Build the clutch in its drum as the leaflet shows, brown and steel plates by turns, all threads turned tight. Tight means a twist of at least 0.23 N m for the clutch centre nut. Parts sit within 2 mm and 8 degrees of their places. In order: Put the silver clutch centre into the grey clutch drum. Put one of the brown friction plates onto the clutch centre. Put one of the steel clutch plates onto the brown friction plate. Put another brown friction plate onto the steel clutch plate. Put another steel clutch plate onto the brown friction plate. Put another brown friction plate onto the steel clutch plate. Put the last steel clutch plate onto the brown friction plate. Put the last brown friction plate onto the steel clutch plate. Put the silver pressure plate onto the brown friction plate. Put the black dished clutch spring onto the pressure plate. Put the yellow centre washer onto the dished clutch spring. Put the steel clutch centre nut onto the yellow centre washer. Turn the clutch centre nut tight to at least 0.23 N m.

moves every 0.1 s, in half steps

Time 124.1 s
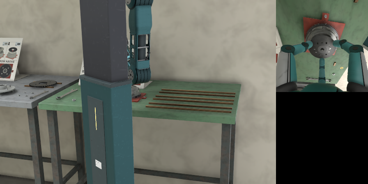C515 R483614735500600500436500423066t500461651i538522651m463521651e499591672

R499504503
R499506503
R500508500
R500510500
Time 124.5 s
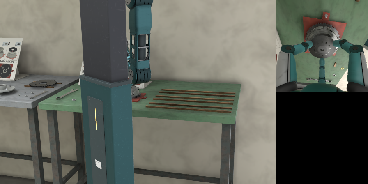C515 R483616736500600500436500423066t500461651i538522651m463521651e499591671

R500510500
R500508500
R500508500
R500508500
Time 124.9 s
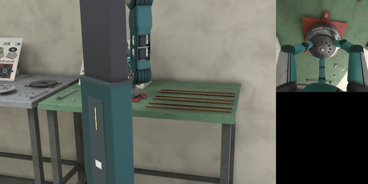C515 R483618736500600500436500423066t500461651i538522651m463521651e500591670

R500506500
R500504500
hold
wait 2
Rt500503500i492495499m507496499
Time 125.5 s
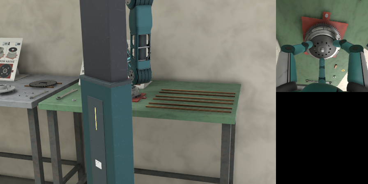C515 R483619736500600500436500423066t500461651i538522651m463521651e500591670

Rt500501500i499500500m501500500
Rt500499501i501501501m499501501
Rt500498501i502501501m498501501
Rt500496501i503502501m497502501
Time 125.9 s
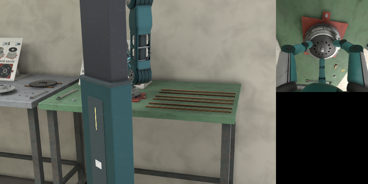C515 R483619736500600500436500423068t500460652i538522652m462522652e500591670

Rt500496500
Rt500497500
Rm498501500
hold
Ri501501500
R500498500
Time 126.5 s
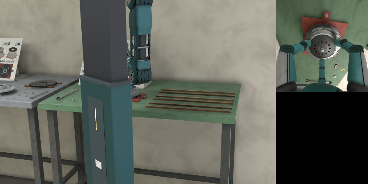C515 R483619736500600500436500423074t500456652i540523652m460523652e500591670

R500492500
R500490500t500499500
Rt500498500
Rt500498500
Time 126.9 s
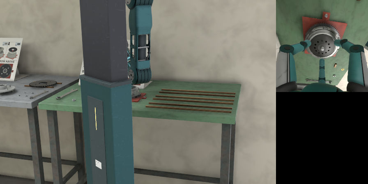C515 R483617736500600500436500423076t500455652i541524652m459523652e499591671

Rt500498500
hold
R500492500t500506494i495497496m505497496
R500480500t500510490i490494489m510494489
R500472500t500513486i489494487m511494486
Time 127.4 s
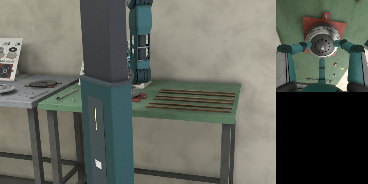C515 R483615736500600500436500423064t500460647i535520648m465520648e499591672

R500470500t500512490i490494489m510494489
R500478500i491495494m509495494
R500490500t500504498i492495497m508495498
hold
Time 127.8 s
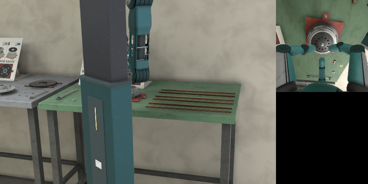C515 R483611736500600500436500423037t500472637i523513637m477513637e498590674

Rt500502499
Rt500496502m501499499
Rt500500499i493496496m506496496
Rt500504500i499500500m500500499 B496500496
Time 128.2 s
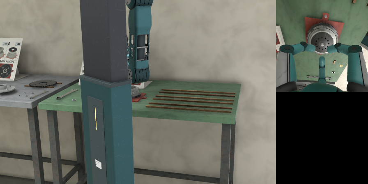C515 R483611736500600500436500423032t500471637i519511636m481511636e498590674

Rt500506499m499501501 B483500484
B468501468
R494498494 B460502457
R493496492 B462502459
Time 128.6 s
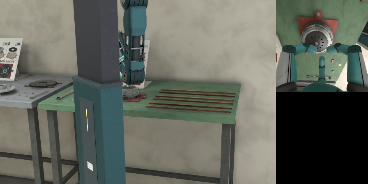C515 R480611729500600500431500428029t500477636i519511637m480511636e490590666

B473501471
hold
R509504510
hold
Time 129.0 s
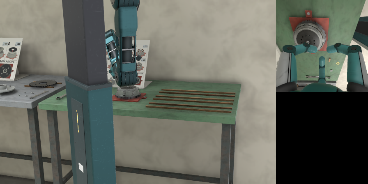C515 R478610724501600500427501432029t500477636i520511637m480511637e485590661

hold
R494498496
hold
hold
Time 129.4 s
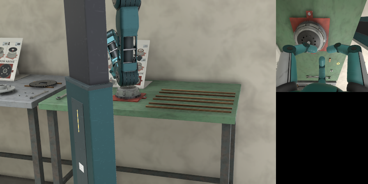C515 R478610724500600500427500431029t500477636i520511637m480511637e485590661

hold
hold
hold
B498500502
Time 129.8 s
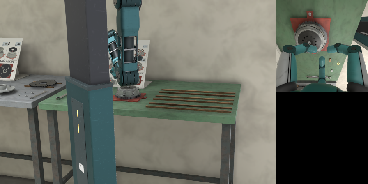C515 R478611725500600500427500431029t500477636i520511637m480511637e485590661

B487500514
B472499531
B461499544
B460498544
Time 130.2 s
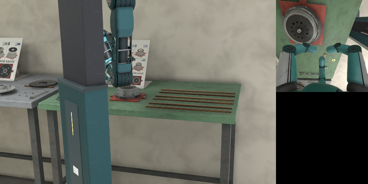C515 R464611719500600500433500426029t500477636i520511637m480511637e475590657

R492498494 B469499535
B485500516
R513502508
R516504511
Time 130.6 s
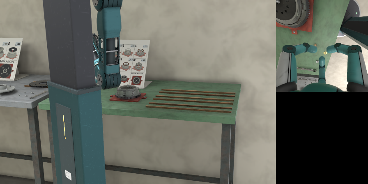C515 R450610712501600501438501421029t500477636i520511637m480511637e467590652

hold
hold
hold
hold
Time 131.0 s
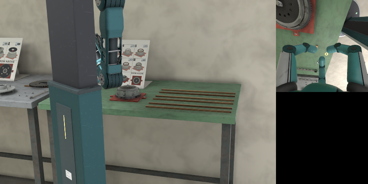C515 R451611713500600500438500421029t500477636i520511637m480511637e468590652

hold
hold
R487502500500488500500
R465502497500476500500
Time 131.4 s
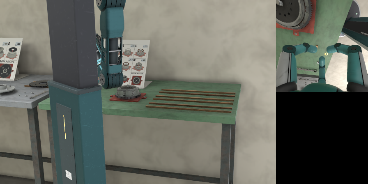C515 R451611714500600500441500419029t500477636i520511637m480511637e468590652

R434506492500470500500
R413512493500474500500
R411524493498500501500
R423536496499524503500
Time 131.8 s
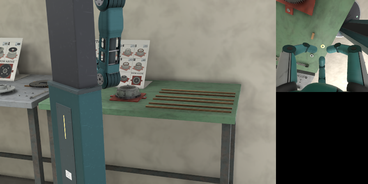C515 R434614712501600500452500412029t500477636i520511637m480511637e463590655

R453550499501524502500
R485558499501514502500
R499552498
R501538497
